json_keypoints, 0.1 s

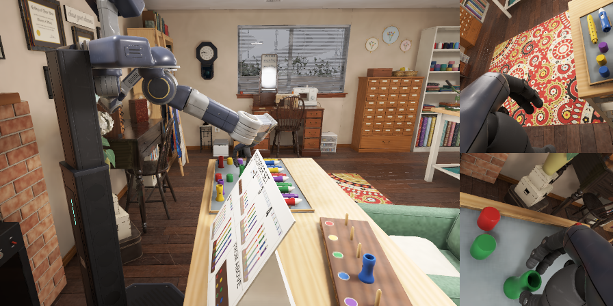R 510 -169 67, -1 0 -100, -25 97 1, 28, tips 15 23 125, 24 66 126, 6 67 126, -10 40 66, -21 39 60. L 442 250 331, 0 0 -100, -94 34 0, 49, tips 15 -15 124, 24 -79 125, 6 -79 125, -10 -40 66, -22 -39 59. Base. Camera -404 -1007 496, 68 68 -29, 71 -71 -1
{"right": {"points": [510.9, -169.8, 187.1, 516.2, -192.6, 66.9, 504.2, -146.0, 67.2], "thumb": [14.8, 23.5, 124.6], "index": [24.1, 66.3, 125.7], "middle": [6.5, 66.9, 125.8], "ring": [-9.8, 40.4, 65.9], "little": [-21.0, 38.7, 59.8]}, "left": {"points": [442.2, 250.0, 451.4, 409.8, 262.0, 331.3, 475.1, 238.2, 331.4], "thumb": [15.1, -14.8, 124.2], "index": [23.6, -79.4, 125.4], "middle": [6.1, -79.1, 125.2], "ring": [-10.0, -40.0, 66.1], "little": [-21.6, -38.7, 59.2]}, "base": [0.0, 0.0, 0.000]}

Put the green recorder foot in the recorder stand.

{"right": {"points": [510.9, -169.5, 183.4, 515.1, -187.5, 63.4, 505.6, -150.6, 63.5], "thumb": [14.8, 28.5, 124.5], "index": [24.0, 60.4, 125.7], "middle": [6.5, 60.9, 125.8], "ring": [-9.9, 40.4, 65.6], "little": [-20.7, 38.7, 59.8]}, "left": {"points": [442.1, 250.0, 451.4, 409.5, 262.1, 331.4, 475.2, 238.2, 331.5], "thumb": [15.3, -14.5, 124.2], "index": [23.6, -79.8, 125.4], "middle": [6.8, -79.2, 125.1], "ring": [-10.3, -40.2, 66.0], "little": [-21.4, -38.6, 59.1]}, "base": [0.1, 0.0, 0.000]}
